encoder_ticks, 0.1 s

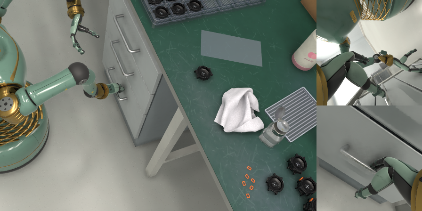R joints 109 -8 9 97 2 32 13, 469 -61 116, 9 27 -96, 100 -4 8, 68, tips 13 -2 105, 18 81 105, 3 77 106. L joints 132 17 2 96 -120 77 -39, 405 58 324, 53 -78 -33, 83 56 0, 81, tips 13 10 103, 18 -88 105, 3 -89 105. Torso joints 99. Camera 84 -775 1509, 35 36 -86, 90 -39 20
3293,1957,2156,3147,2074,2407,2195,68,13,-2,105,18,81,105,3,77,106,3552,2247,2075,3137,680,2919,1600,81,13,10,103,18,-88,105,3,-89,105,99

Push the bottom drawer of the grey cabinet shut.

3289,1964,2157,3129,2063,2385,2195,73,13,-1,105,18,81,105,3,86,103,3550,2246,2075,3135,680,2919,1602,81,13,9,103,18,-88,104,3,-89,105,99
